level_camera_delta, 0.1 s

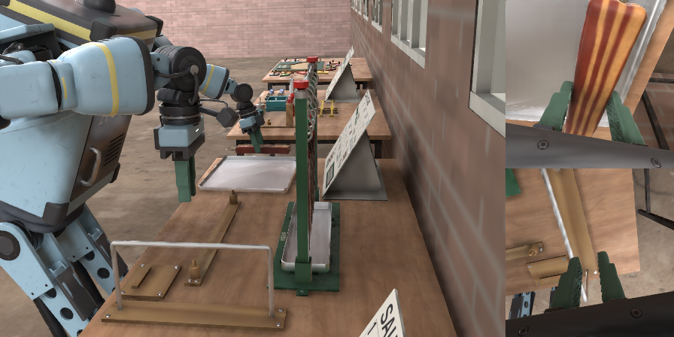R -123 304 887, 0 100 0, -15 0 -99, 20. L 6 509 1954, 28 96 -5, 31 -4 95, 41. Base. Camera 576, -1 29 96, 100 4 0

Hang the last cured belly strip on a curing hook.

R500500500 L502494486503510496490 B500500500
